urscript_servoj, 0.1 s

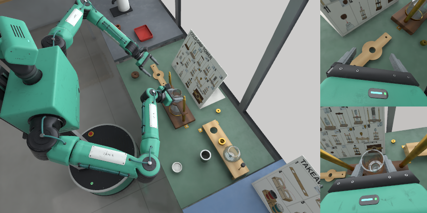R joints 70 23 -93 105 16 -66 -100, 649 31 187, 77 26 -58, 32 -95 -1, 57. L joints 68 74 -109 106 58 -6 -168, 547 359 59, 57 -46 -68, -63 -78 0, 104. Torso joints 641. Base. Camera 514 -610 1215, 2 50 -87, 98 -18 -8
servoj([1.2241, 0.3996, -1.6211, 1.8270, 0.2817, -1.1550, -1.7529]) # right
rq_move(122) # right
servoj([1.1880, 1.2894, -1.9099, 1.8550, 1.0079, -0.1109, -2.9259]) # left
rq_move(15) # left
set_torso([0.641])
set_base([0.000, 0.000, 0.0000])

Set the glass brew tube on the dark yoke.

servoj([1.2236, 0.3999, -1.6218, 1.8246, 0.2823, -1.1528, -1.7538]) # right
rq_move(78) # right
